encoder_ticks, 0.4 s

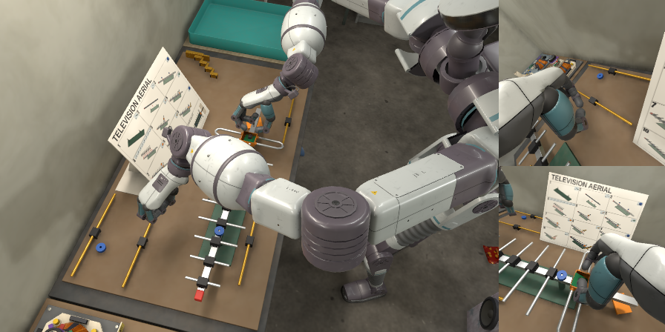R joints 97 66 -93 140 28 -73 114, 568 -169 135, 14 34 -93, 93 -37 0, 11, tips 24 36 133, 26 80 135, 8 54 93. L joints 120 25 -113 86 59 -79 109, 860 101 128, 0 0 -100, -77 -64 0, 0, tips 24 -46 133, 27 -71 136, 9 -54 93. Torso joints 467. Base. Camera 730 688 1119, -11 -58 -80, -99 13 5
3148,2798,986,3641,2372,1222,3343,11,24,36,133,26,80,135,8,54,93,3409,2331,767,3028,2720,1149,3291,0,24,-46,133,27,-71,136,9,-54,93,467,0,0,2048

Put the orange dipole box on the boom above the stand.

3146,2792,959,3630,2345,1231,3362,11,24,36,134,26,80,135,9,54,94,3409,2331,766,3027,2720,1149,3291,0,24,-46,134,27,-71,135,8,-54,93,467,0,0,2048
